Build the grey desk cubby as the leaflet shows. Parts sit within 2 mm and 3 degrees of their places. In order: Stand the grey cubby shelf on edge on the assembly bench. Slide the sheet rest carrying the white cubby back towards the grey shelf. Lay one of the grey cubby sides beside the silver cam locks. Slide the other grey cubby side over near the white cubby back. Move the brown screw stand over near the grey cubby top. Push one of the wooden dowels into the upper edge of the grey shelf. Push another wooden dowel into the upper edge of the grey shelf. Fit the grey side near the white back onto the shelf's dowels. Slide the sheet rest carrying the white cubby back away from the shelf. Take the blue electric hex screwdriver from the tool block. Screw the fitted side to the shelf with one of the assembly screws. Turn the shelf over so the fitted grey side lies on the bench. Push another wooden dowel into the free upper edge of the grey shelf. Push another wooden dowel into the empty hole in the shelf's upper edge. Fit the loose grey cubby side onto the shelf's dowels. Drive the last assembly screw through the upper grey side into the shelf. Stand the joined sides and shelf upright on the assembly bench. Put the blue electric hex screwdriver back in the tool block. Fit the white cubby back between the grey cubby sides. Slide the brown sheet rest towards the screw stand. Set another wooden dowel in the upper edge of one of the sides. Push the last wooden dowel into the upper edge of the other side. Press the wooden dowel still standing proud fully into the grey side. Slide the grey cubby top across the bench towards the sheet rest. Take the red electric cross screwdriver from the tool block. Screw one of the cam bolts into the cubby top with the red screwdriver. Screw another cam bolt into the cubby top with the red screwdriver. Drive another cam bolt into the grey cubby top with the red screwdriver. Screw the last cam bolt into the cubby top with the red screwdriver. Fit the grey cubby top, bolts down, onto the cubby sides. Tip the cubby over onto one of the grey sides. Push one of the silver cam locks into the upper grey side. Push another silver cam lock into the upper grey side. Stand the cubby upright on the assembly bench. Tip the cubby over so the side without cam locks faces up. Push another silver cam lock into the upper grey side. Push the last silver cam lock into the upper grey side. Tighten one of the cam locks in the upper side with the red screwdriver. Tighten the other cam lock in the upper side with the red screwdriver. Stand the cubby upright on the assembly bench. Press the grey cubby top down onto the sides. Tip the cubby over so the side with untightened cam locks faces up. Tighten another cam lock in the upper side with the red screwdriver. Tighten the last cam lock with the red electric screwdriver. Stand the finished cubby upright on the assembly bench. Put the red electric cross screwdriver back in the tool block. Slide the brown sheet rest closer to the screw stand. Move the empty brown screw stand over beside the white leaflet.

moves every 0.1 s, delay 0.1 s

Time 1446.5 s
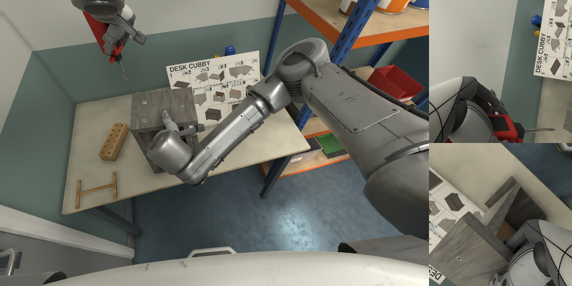C556 R461622355464500593500600500011t516535634i526562637m506562636r488562632e549568339 L433573375444582512482501402036t514476633i526424636m505424635r488425632e392494298 E495556

Rt510555463 L485489510500493501500t506451478i497530489
Rt510555464 L491493506t506451478m501514495
Rt510555464 L497496502501498500500t506451478
Rt510555464 L500497499t506451478
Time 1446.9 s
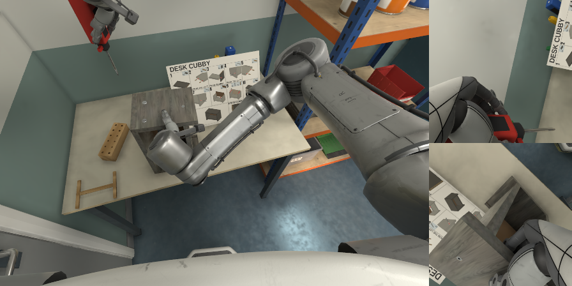C556 R461622355464500593500600500011t516535634i526562637m506562636r488563632e549568339 L426569380443582506491501400036t514476633i526424636m506424635r488425632e392494298 E495556

Rt510555464 Lt506451478
Rt510555464 Lt506451478
R507497501500500503500t510555464 Lt506451478
R519494503499500507500t510555464 Lt506451478
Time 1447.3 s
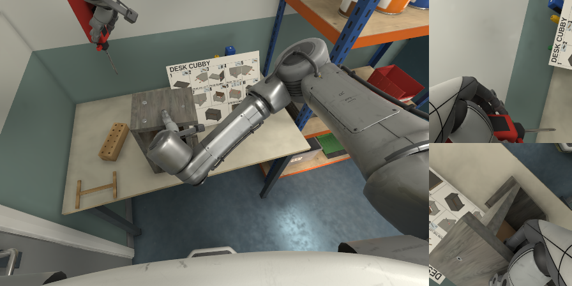C556 R461622355464500593500600500011t516535634i526562637m506563636r488563632e549568339 L425568380443582506492502400036t514476633i526424636m506424635r488425632e392494298 E495556

R530491505499500511500t510555463e542497502 Lt506451478
R536489506499500514500t510554464 Lt506451478
R537489506499500515500t509554464m499482491 Lt506451478
R536490505499500515500t509554464r500489496 Lt506451478
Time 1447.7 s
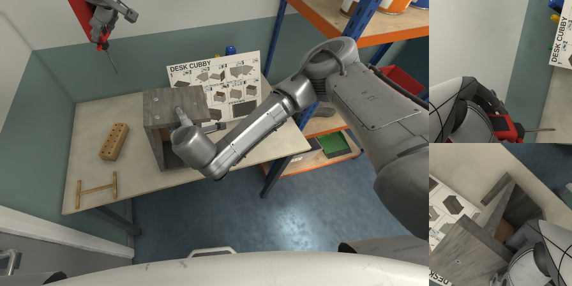C556 R473620357464499593486599496011t516536634i526562637m506564636r488565632e564567339 L426569380443582506492502400036t514476633i526424636m506424635r488425632e392493297 E495556

R535492504499500515500t509554464 Lt506451478
R534494504498500515500t509554464i490462477 Lt506451478
R535497505498501515500t509554464 Lt506451478
R536499506498501515500t509554464 Lt506451478
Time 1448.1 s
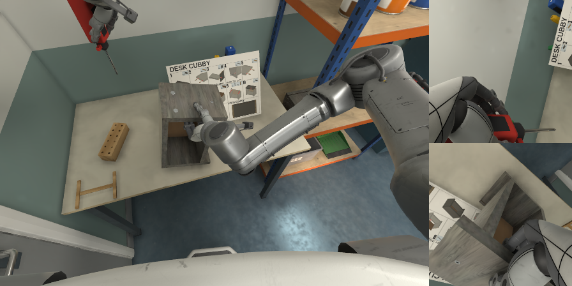C556 R486619360464495593468594493011t516535634i527561637m503564636r488565632e585569335 L426568380443582506492502400036t514476633i526424636m506424635r488425632e392493297 E495556

R536502506498501515500t509555464i490463478e550508476 Lt506451478
R536505505498500515500t509555464e547509473 Lt506451478
R536508505498500515500t510555463e545511470 Lt506451478
R535511505497500515500t510556463e543513467 Lt506451478
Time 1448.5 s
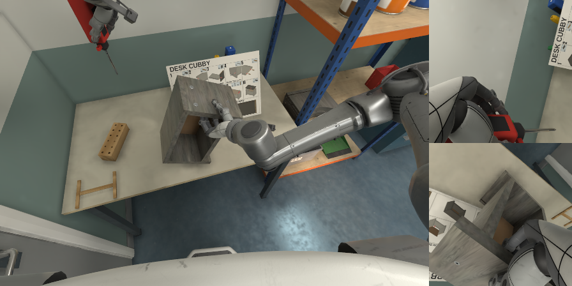C556 R500619364466491594451586490011t516534634i526560636m503563636r488564632e605571327 L425568380443582506492502400036t514476633i526424636m506424635r488425632e392494298 E495556

R535513504497501515500t510556463e539516465 Lt506451478
R534515503497500514500t510557463i491466479m502485492e535517464 Lt506451478
R532517503497500514500t510558463r501492497e531520463 Lt506451478
R531519502497500514500t510558463i491467480m502486493e527524461 Lt506451478
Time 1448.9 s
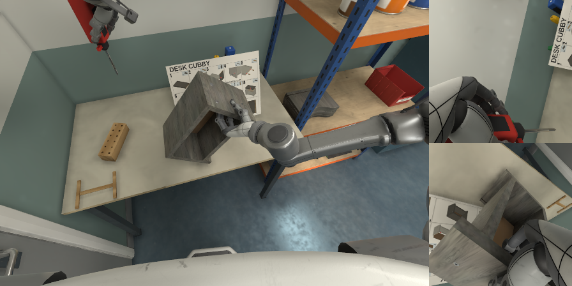C556 R514623367468487594435575488011t515532634i526558636m504561635r488562632e621575314 L425568380443582506492502400036t514476633i526424636m506424635r488425632e391494298 E495556

R530522501496500514500t510559463e523527460 Lt506451478
R529524501496499513500t510559463m501487494e518529460 Lt506451478
R527526501496499513500t510560462i492469481m500488494e513526465 Lt506451478i496529490
R526528502496500513500t510560462m500489494e507516478 Lt506451478
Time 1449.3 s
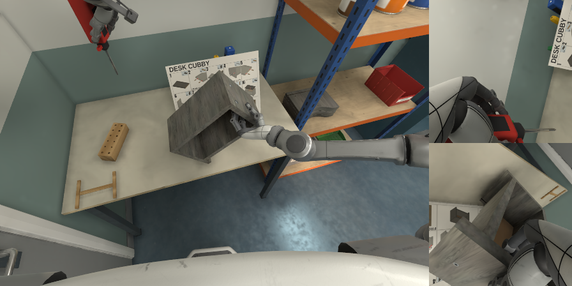C556 R526629370471485594422561486011t515530634i526557635m506559635r488561631e631584299 L425568381442582506492502400036t514476633i526424636m506424635r488425632e391494299 E495556

R524529503496500513500t511560461e502502495 Lt506451478
R522526504497499512500t511560461i492467480 Lt506451478
R521525504497499512500t510559461m499488493 Lt506451478
R520525503497499513500t510558462m499487493 Lt506451478
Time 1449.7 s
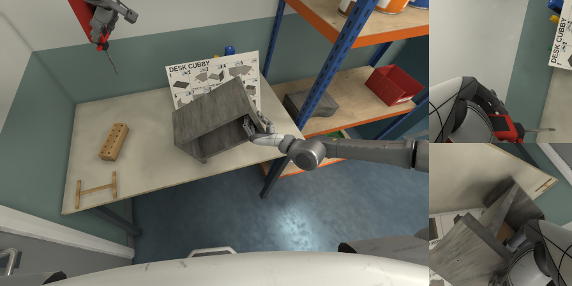C556 R537640371474484595412545483011t516532634i526559636m507560635r488561631e634586293 L425569381442582506492502400036t514476633i526424636m506424635r489425632e391494298 E495556

R519526502497500513500t510558462i491465479 Lt506451478
R518527502497500513500t510558462 Lt506451478
R516527502498500512500t510558462 Lt506451478
R514526502498500512500t510558463i491465479 Lt506451478
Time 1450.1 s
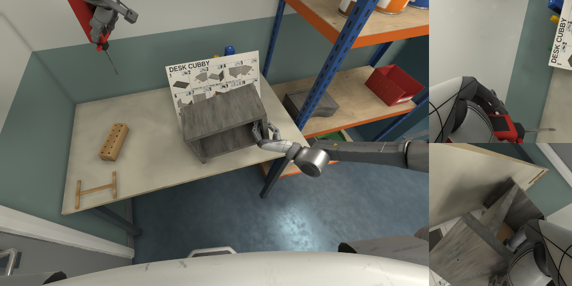C556 R546652373476484596405526481011t516533633i526559636m506560635r488561631e631587295 L425568380442582506492502400036t514476633i526424636m506424635r489425632e391494298 E495556

R510522501498500510500t510558463 Lt506451478
R507517501499500508500t510558462 Lt507451478
R504512501499501506500t510558462 Lt507451478
R503509500499501504500t510558462 Lt507451478
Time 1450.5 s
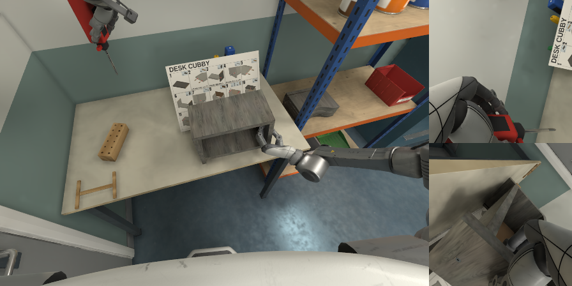C556 R552661374478483596403513480011t516533633i526559636m506560635r488561631e627594296 L425568380442582506492502400036t514476633i526424636m506424635r489425632e391494298 E495556

R502508499500500504500t511558462 Lt507451478
R502508499500500504500t511558462 Lt507451478
R502508500500501504500t511558462 Lt507451478
R502508500500501504500t511558462 Lt507451478
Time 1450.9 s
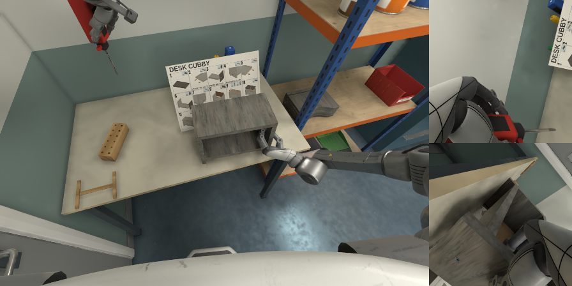C556 R554666374479483596402506480011t516533633i526560636m506561635r488561631e624598296 L425568380442582506492502400036t514476633i526424636m506424635r489425632e391494298 E495556

R501507500500500504500t511558462 Lt507451478
R502506500500500503500t511558462 Lt507451478
R501504500t511558462 Lt507451478
R500500499500501500500t511558462 Lt507451478
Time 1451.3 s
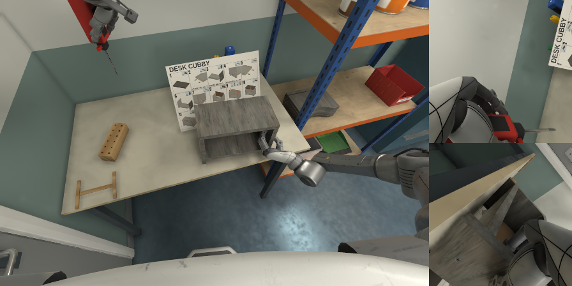C556 R555670374480483596402500480011t516533633i526560636m506561635r488561631e620603296 L425568380442582506492502400036t514476633i526424636m506424635r489425632e391494298 E495556

R499498499t511558462 Lt507451478
Rt511558462 Lt507451478
Rt511558462 Lt507451478
R499497499500500500500t511558462 Lt507451478
Rt511558462 Lt507451478
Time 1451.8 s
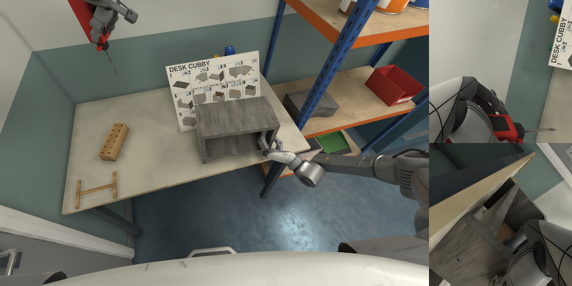C556 R555670374481483597402500480011t516533633i526560636m506561635r488561631e620603296 L425568380442582506492502400036t514476633i526424636m506424635r489425632e391494298 E495556

Rt511558462 Lt507450478
Rt511558462 Lt507450478
R499499499t506539482i495477489m500492496r500496499 Lt507450478
Rt501507499i499496499m500499500r500499500 Lt507450477
R499498498t500499500i501500500m500501500r500501500 Lt507450477
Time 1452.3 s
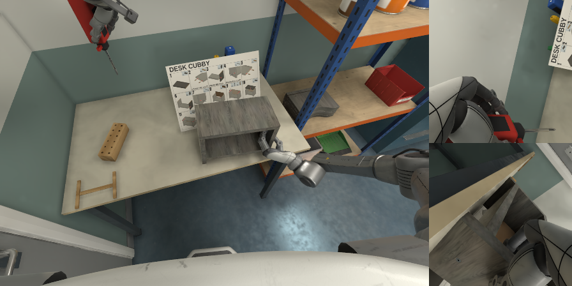C556 R555670374481483597402499480012t516533633i525560636m506561635r488561632e620603296 L425568380442582506492502400036t514476634i526424636m506424635r489425632e391494298 E495556

Ri501500500 Lt507450477
Rt500500499i500501499r500501499 Lt507450477
Rm500501499r500501500 Lt507450477
Rt500498499i500504499m500504500r500504500 Lt507450477
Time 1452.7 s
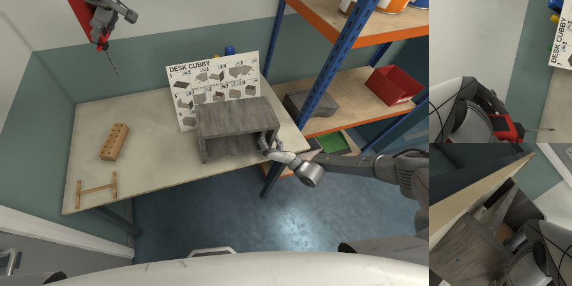C556 R555670375481483597402500480016t515530634i526562636m506562636r488562631e620603296 L425569380443582506492502400036t514476634i526424636m506424635r489425632e391494298 E495556

Rt499496500i500510499m500507500r500508500 Lt507450477
Rt499494500i499512499m500510500r500510500 Lt507450477
Rt499493501i499512500m500511500r500511500 Lt507450477
Rt499493500i499510500m500511500r500511500 Lt507450477
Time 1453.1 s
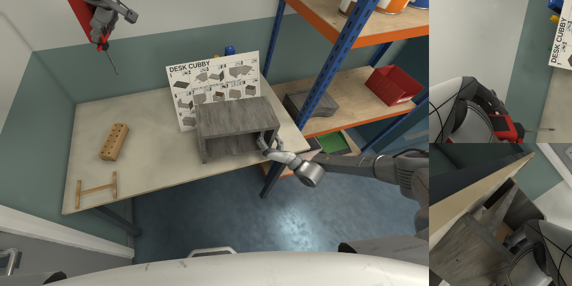C556 R555670375481483597402500480030t514525633i525572635m506571635r488572631e620603296 L425569380443582506492502400036t514476634i526424636m506424635r489425632e391494298 E495556

Rt499494500i500508500m501509500r500509500 Lt507450477
Rt500498500 Lt507450477
Lt507450477
Rm500501500 Lt507450477
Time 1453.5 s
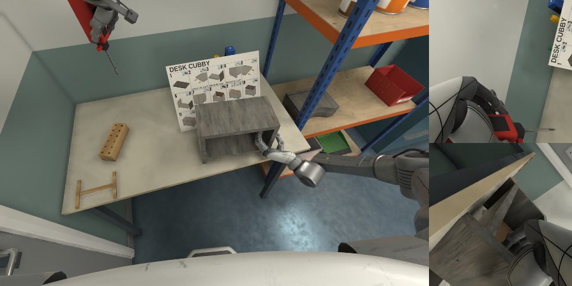C556 R555670374481483597402500480046t513519634i525582635m507582635r488582631e620603296 L425569380443582506492502400036t514476634i526424636m506424635r489425632e391494298 E495556

Lt507450477
Lt508450477
Lt508450477
Lt508450477
R501500494 Lt508450477
R503503482 Lt508450477
R505505467 Lt508450477
R507506456 Lt508450477
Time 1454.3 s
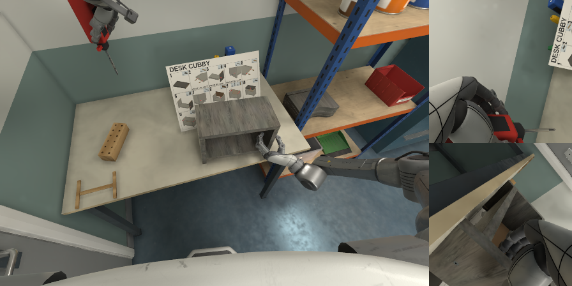C556 R556671370481483597402500481046t514520634i525582635m507582635r488582631e621603294 L425569380443582506492502400036t514476634i526424636m506424635r489425632e391494298 E495556

R508505450 Lt508450477
R506501448 Lt508450477
R502494449 Lt508450477
R499486450 Lt508450477
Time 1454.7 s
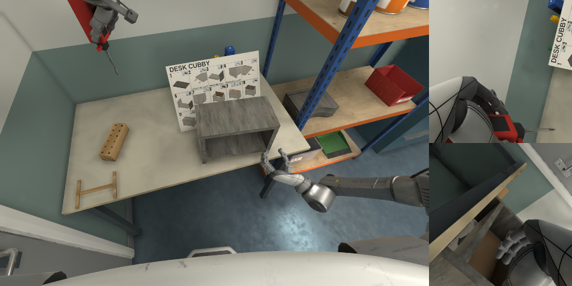C556 R559673350481483597402500481046t514520634i525582635m507582635r488582631e628604285 L425568381442582506492502400036t514476634i526424636m506424635r489425632e391494298 E495556

R496481450 Lt508450477
R495480451 Lt508450477
R495480452 Lt508450477
R495481452 Lt508450477
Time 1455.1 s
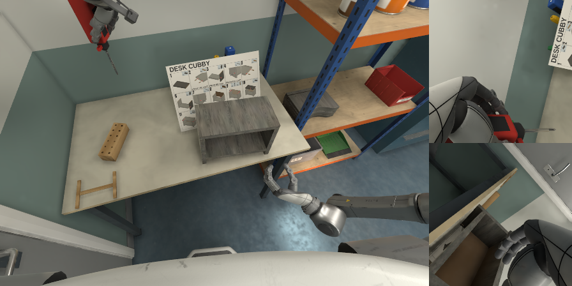C556 R558666330481484597402500481046t514520634i525582635m507582635r488582631e636599275 L425569381442582506492502400036t514476634i526424636m506424635r489425632e391494299 E495556

R496482455 Lt508450477
R496484460 Lt508450477
R496486467 Lt508450477
R497490475 Lt508450477
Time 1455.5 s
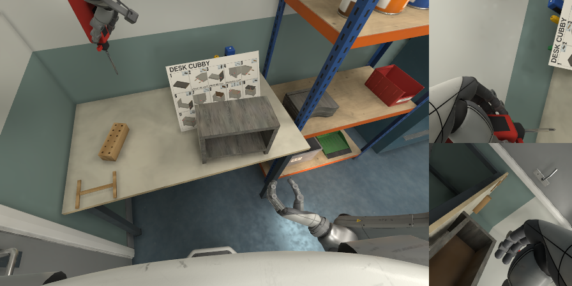C556 R557659313481484597402500481046t514520634i525582635m507582635r488582631e641596267 L425568381442582506492502400036t514476634i526424636m506424635r489425632e391494299 E495556

R498493483 Lt508450477
R499496491 Lt508450477
Lt508450477i496528490
Lt508450477
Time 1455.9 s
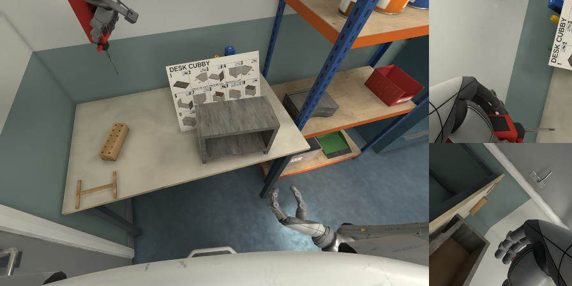C556 R556656307481483597402500481046t514520634i525582635m507582635r488582631e643594264 L425569381442582506492502400036t514476634i526424636m506424635r489425632e391494299 E495556

Lt508450477
R499499499 Lt508450477 B502499499
Lt508450477 B508495495
Lt508450477 B517489489
Lt508450477 B527482481
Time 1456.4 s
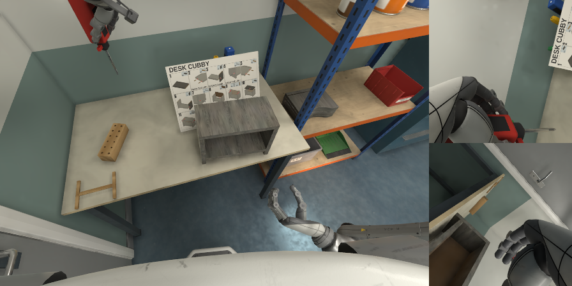C556 R557656307481483597402500481046t514520634i525582635m507582635r488582631e643595265 L425568381443582506492502400036t514476634i526424636m506424635r489425632e392494300 E495556

R503501503500500500500 Lt508450477 B537476475
L505500503t508450477 B545470470
Lt508450477 B550467467
R501500499 Lt508450477 B552465465
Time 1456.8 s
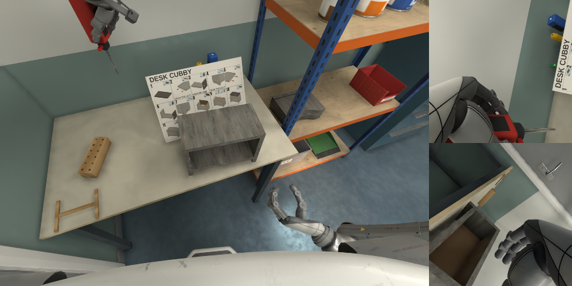C556 R557656308481483597402500481046t514520634i525582635m507582635r488582631e644595265 L425569382443582506492502400036t514476634i526424636m506424635r489425632e392494300 E495556

Lt508450477 B553464464
L500496495500500500500t508450477 B552465465
Lt508450477 B548468467
Lt508450477 B542472471
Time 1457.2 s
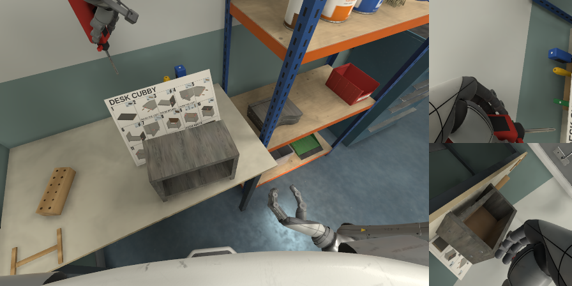C556 R556656307481483597402500481046t514520634i525582635m507582635r488582631e643594263 L426569381443582506492501400036t514476634i526424636m506424635r489425632e391494299 E495556

Lt508450477 B535476476
R498498497 Lt509450477 B527482482
Lt509450477 B516490489
Lt509450477
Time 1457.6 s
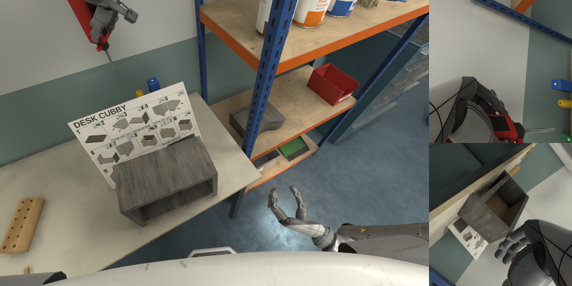C556 R556657306481483597402500480046t514520634i525582635m507582635r488582631e642594262 L425569380442582505492501400036t514476634i526424636m506424635r489425632e390494297 E495556

Lt509450477
Lt509450477
Lt509450477
Lt509450477
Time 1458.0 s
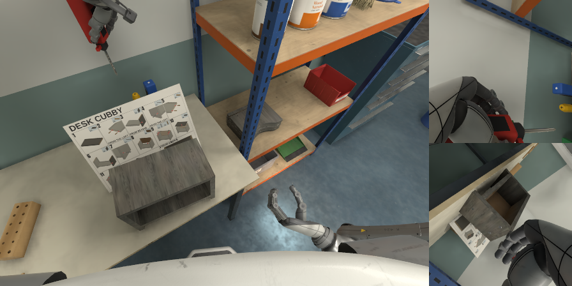C556 R556656307481483597402500480046t514520634i525582635m507582635r488582631e643595264 L425568380443582506492502400036t514476634i526424636m506424635r488425632e391494299 E495556

Lt509450477
Lt509450477
Lt509450477
Lt509450477
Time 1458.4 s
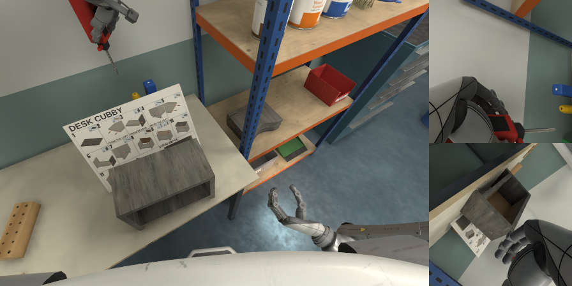C556 R556657307481483597402500481046t514520634i525582635m507582635r488582631e642594263 L426569381442582505492501400036t514476634i526424636m506424635r489425632e391494298 E495556

L498498497t509450477
Lt509450477
L494506503500495500500t509450477
L486515507499489499500t509450477
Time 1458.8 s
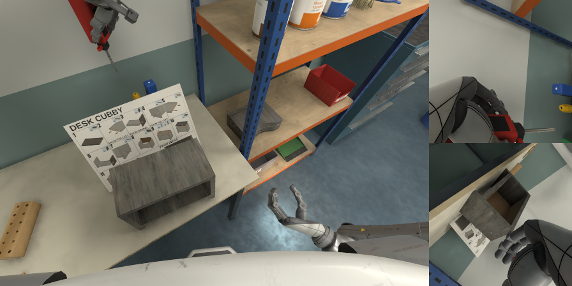C556 R556656307481483597402500481046t514520634i525582635m507582635r488582631e643594264 L425569381443582506492501400036t514476634i526424636m506424635r488425632e391494299 E495556

L479522510499484498500t509450477
L476524511500482498500t509450477
L475525511500481499500t509450477
L475524511500481498500t509450477
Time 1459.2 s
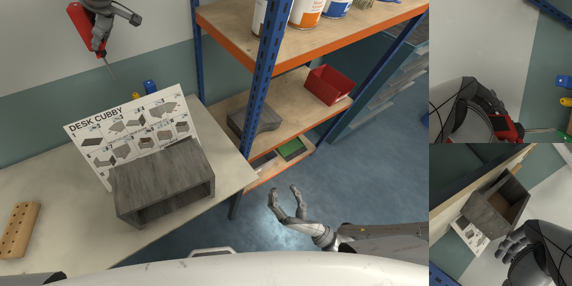C556 R556656307481483597402500481046t514520634i525582635m507582635r488582631e643594263 L418577384445583493513500401036t514476634i526424636m506424635r488425632e393499304 E495556

L475525511499481498500t509450477
L475526511499481498500t509450477
L478528511500484499500t509450477
L482529510500487499500t509450477
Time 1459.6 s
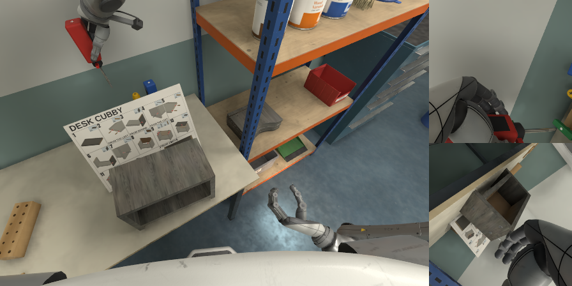C556 R556656307481483597402500481046t514520634i525582635m507582635r488582631e643594263 L408588389451584477539498408036t514476634i526424636m506424635r489425632e397509311 E495556

L487529508500491500500t509450477r499509497
L490527507500494500500t509450477
L494526507501497500500t509450477
L496526506t509450477r500508498
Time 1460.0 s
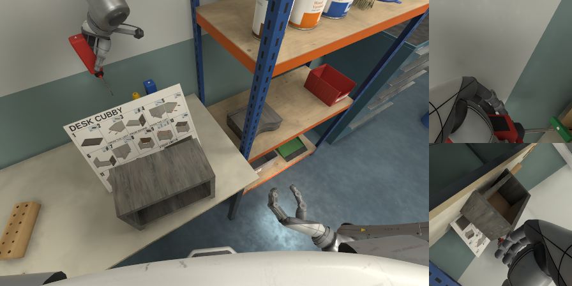C556 R556656307481483597402500481046t514520634i525582635m507582635r488582631e643594263 L402601393456584469553496415036t514476634i526424636m506424635r488425631e400519317 E495556

L497527506t509450477
L497527506t509450477
L498525505t509450477m499515495
L498522504t509450477
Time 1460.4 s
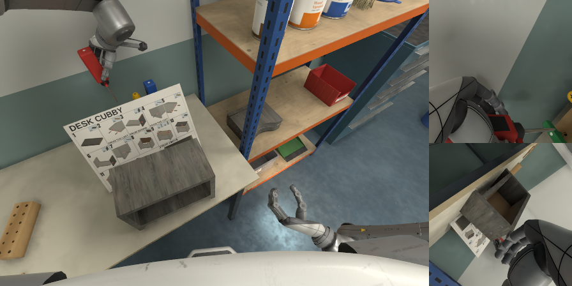C556 R556656307481483597402500481046t514520634i525582635m507582635r488582631e643594263 L401613396456585469554497416036t514476634i526424636m506424635r488425632e402527320 E495556

L498519503t509450477
L498518503t509450476m500514495
L499517502t509450476
L498515502t509450476
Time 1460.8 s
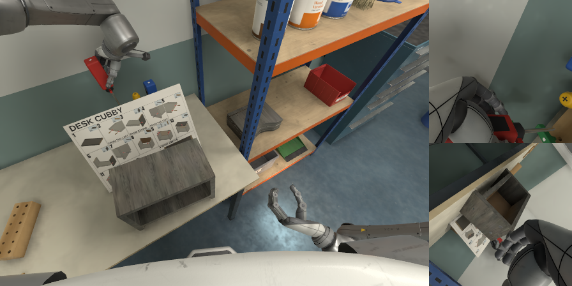C556 R556656307481483597402500481046t514520634i525582635m507582635r488582631e643594263 L401622398456585469553497415036t514476634i526424636m505424635r488425632e404534322 E495556

L499509501t509450476
Lt509450476
L500499499t509450476
Lt509450477
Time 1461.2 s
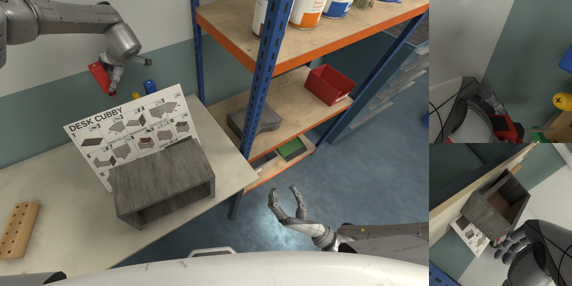C556 R556656307481483597402500481046t514520634i525582635m507582635r488582631e643594263 L400627399456585469553497415036t514476634i526424636m505424635r488425632e405538323 E495556

Lt509450477
L499504499t509450476
L499512500t509450476
L498518501t509450477
